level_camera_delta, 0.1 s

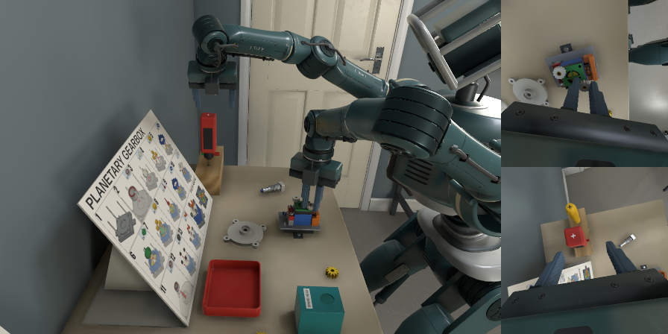R -81 300 910, 0 87 50, 100 -1 2, 74. L 163 495 750, -1 100 0, 88 1 -47, 18. Base. Camera 576, 2 47 88, 100 -3 0

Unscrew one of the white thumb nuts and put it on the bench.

R500500500 L500499500500466500494
